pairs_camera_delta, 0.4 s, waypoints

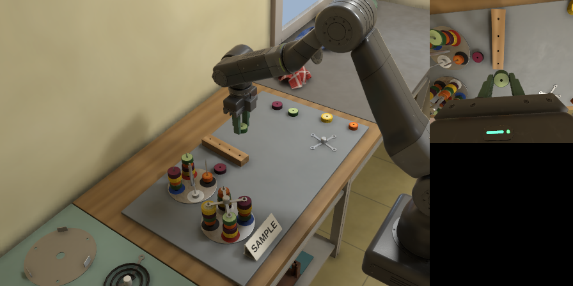R 81 -51 1379, 7 77 63, 60 -54 59, 34. Base. Camera 983, -6 -77 -63

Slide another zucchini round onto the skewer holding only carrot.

position x=-112 y=+82 z=-62 rotation rx=-0.2 ry=-0.1 rz=+0.1 grip=-2 | base forward=+0 left=+0 turn_left=+0.0
